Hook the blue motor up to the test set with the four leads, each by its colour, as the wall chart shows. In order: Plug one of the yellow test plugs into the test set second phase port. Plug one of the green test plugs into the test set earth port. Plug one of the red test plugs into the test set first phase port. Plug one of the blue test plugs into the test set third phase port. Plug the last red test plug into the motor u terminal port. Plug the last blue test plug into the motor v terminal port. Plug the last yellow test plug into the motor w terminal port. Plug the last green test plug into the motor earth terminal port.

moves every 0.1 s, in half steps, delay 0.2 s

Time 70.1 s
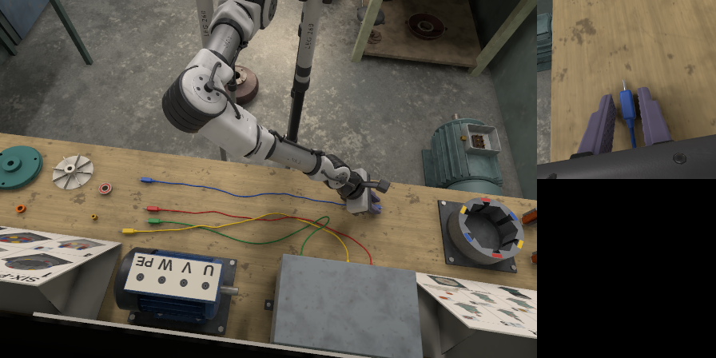C563 R589709336568573492489500401025e476613344

hold
hold
R500504500500500500475
hold
hold
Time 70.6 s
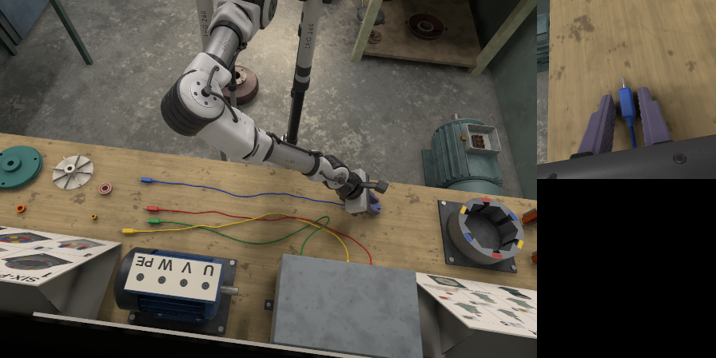C563 R589710336569572492489499401025e476614344

hold
R500504503
hold
R498500504503502500500
R494480502503506500500e486492505
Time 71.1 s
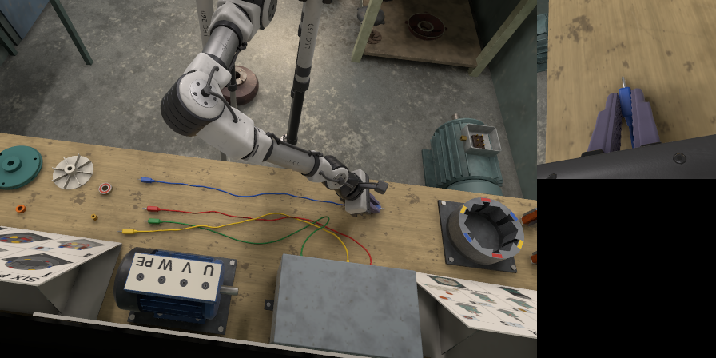C563 R589710335569572492489499401012e476614344

R487454501500510500500e472482511
R478432496498518501500e455476518
R471424491500524500500e446480523
R469444479500530500500e445506522
R469470474500536500500
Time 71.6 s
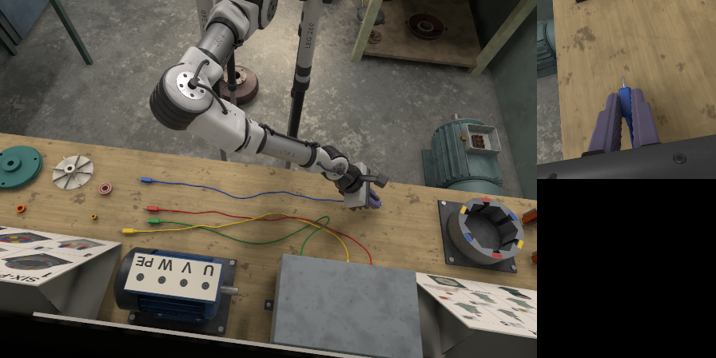C563 R585699335567572485478500402012e466610348

R469484471500538500500
R470488468500538500500
R468492469500538500500
R468492469500538500500
R468494472500538500500
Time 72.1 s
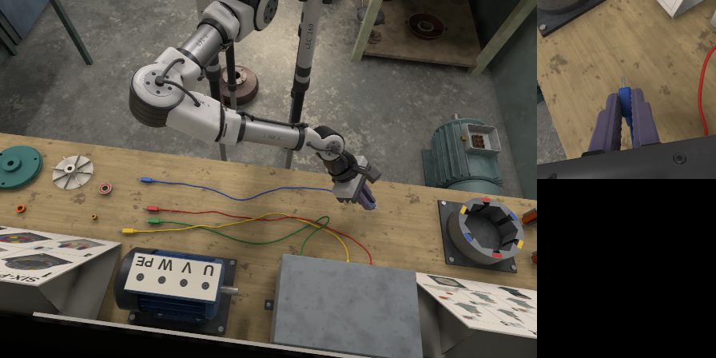C563 R577691328559572464447500415012e457619352

R468496472500538500500
R467498471498538501500
R467500471498538501500
R466502474500538500500
R466504474500538500500
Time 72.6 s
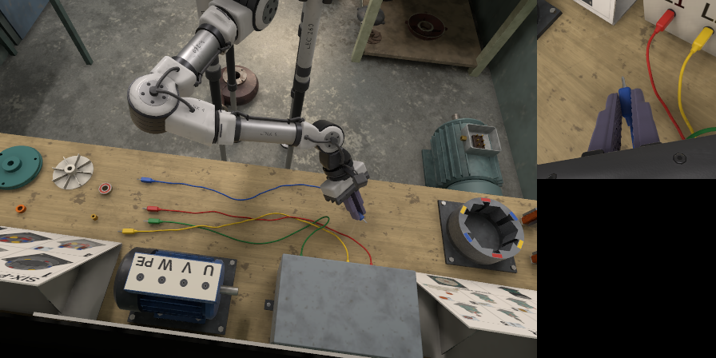C563 R567690320542572445420500439012e455626352

R466506474500538500500
R466508474500538500500
R465510475498538501500
R465512475500538503500
R465516475501538502500
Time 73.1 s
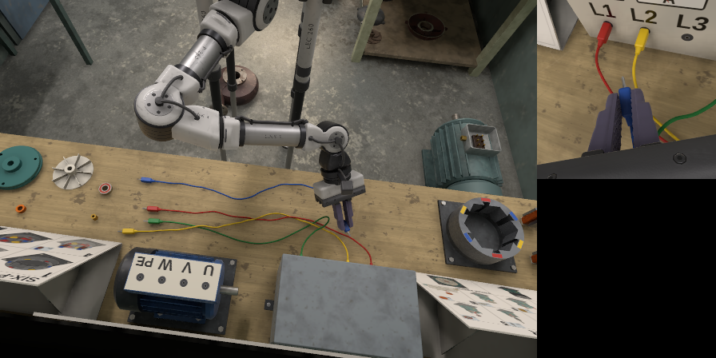C563 R558691313520572434404501471012e458631351

R466516474500538500500
R471518470500534500500
R477520464500528500500
R484522461500520500500
R490520464500512500500
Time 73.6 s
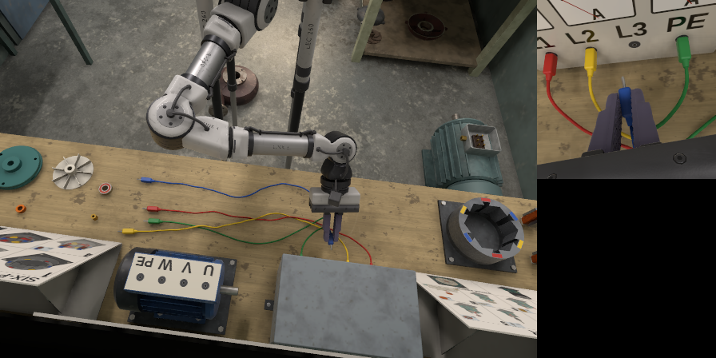C563 R549696305497572431400500505012e463637350

R495512476500506500500
hold
R500500500
hold
R500500500
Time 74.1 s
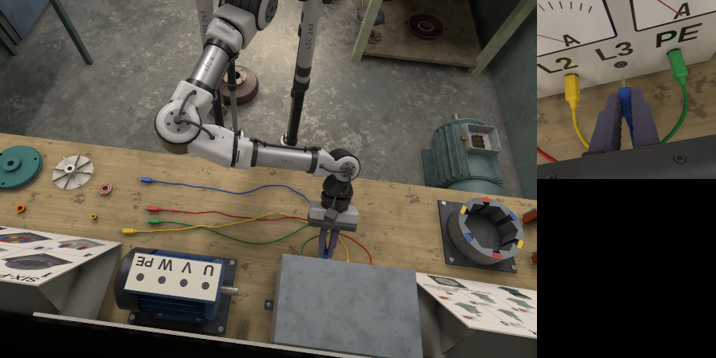C563 R547699299491572432401500513012e464639349

R499502490
R497504481498500501500
R499504480
R498502483
R498500483499500498500
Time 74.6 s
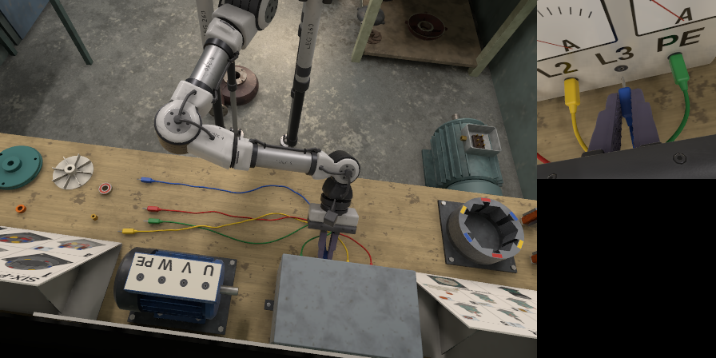C563 R547700297491572431401500513012e465639349

R498500486
R499500487
hold
hold
hold
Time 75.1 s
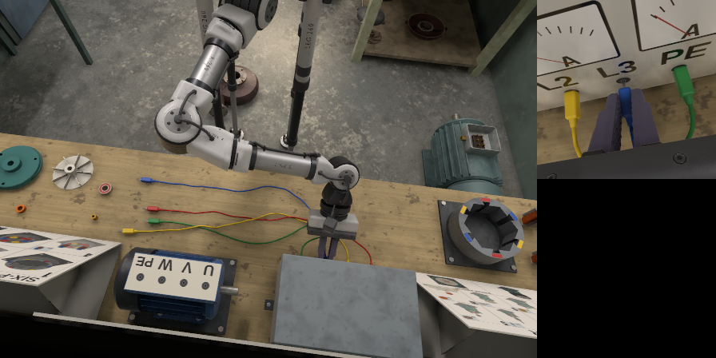C563 R546700293491572431401500513012e465639349

R499500490
R498500483
R497500476
R498500473
R499500477496498501500
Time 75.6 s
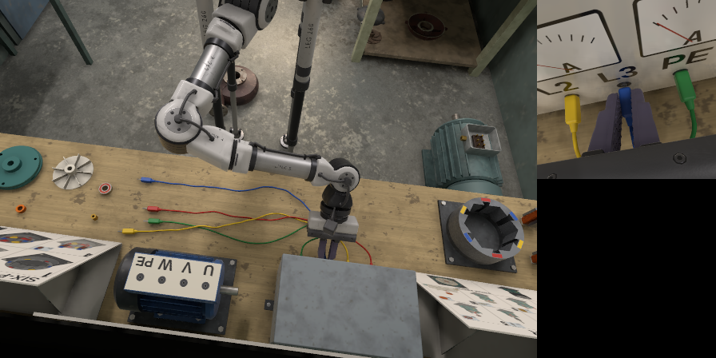C563 R546700292491573432401500513012e465638349

R499502480492500499500
R499502480489500499500
hold
R501500492497498500500
R501500502503498500500
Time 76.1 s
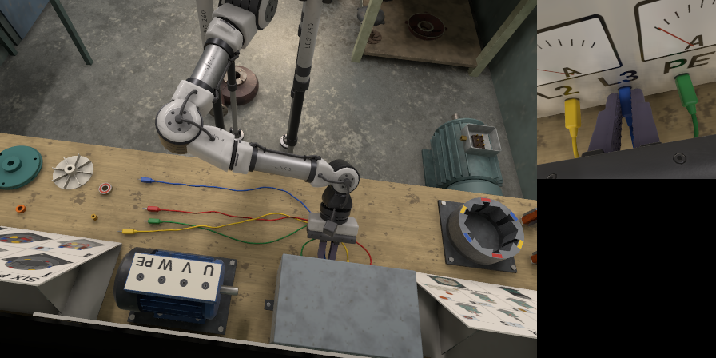C563 R546700292491571430401500513012e465639349

R501500504
hold
hold
R500500503502500499513
hold
hold
